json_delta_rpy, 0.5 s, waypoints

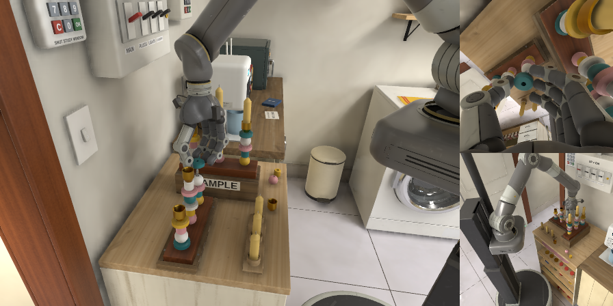R 506 326 174, -9 2 -100, 8 -100 -3, 35, tips 0 -55 176, 30 -4 167, 0 3 172, -30 -3 167. Base. Camera -44 728 564, 65 -59 -48, -66 -75 2

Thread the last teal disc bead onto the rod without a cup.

{"arm": {"position": {"x": 0.3, "y": 0.7, "z": -22.8}, "rotation": {"roll": 0.1, "pitch": -0.1, "yaw": -0.1}, "grip": 0.13, "thumb": {"thumb_x": 0.0, "thumb_y": 5.5, "thumb_z": -0.3}, "index": {"index_x": 0.0, "index_y": -0.1, "index_z": 0.0}, "middle": {"middle_x": 0.0, "middle_y": -5.3, "middle_z": -2.0}, "ring": {"ring_x": 0.0, "ring_y": -0.1, "ring_z": 0.0}}}
